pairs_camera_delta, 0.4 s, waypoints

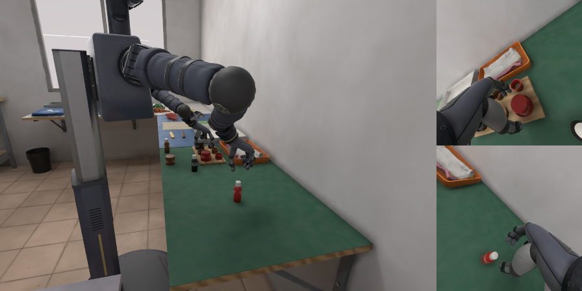R 85 83 891, -3 95 32, 90 -11 41, 44, tips 15 18 124, 23 76 125, 6 77 126, -10 40 66, -21 39 60. L -82 -1 1283, -2 95 32, -91 12 -41, 68, tips 15 -5 125, 24 -88 126, 6 -88 125, -10 -40 66, -21 -39 59. Base. Camera 522, 3 -95 -33

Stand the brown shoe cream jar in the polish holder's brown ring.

R: position x=+0 y=+0 z=+0 grip=+1 thumb thumb_x=+0 thumb_y=-1 thumb_z=+0 index index_x=+0 index_y=+0 index_z=+0 middle middle_x=+0 middle_y=+0 middle_z=-1 ring ring_x=+0 ring_y=+0 ring_z=+0 little little_x=+0 little_y=+0 little_z=+0 | L: position x=-154 y=+1 z=-31 rotation rx=+0.0 ry=-0.1 rz=+0.0 grip=+3 thumb thumb_x=+0 thumb_y=+1 thumb_z=+0 index index_x=+0 index_y=-2 index_z=+0 middle middle_x=+0 middle_y=-1 middle_z=+0 ring ring_x=+0 ring_y=+0 ring_z=-1 little little_x=+0 little_y=+0 little_z=+0
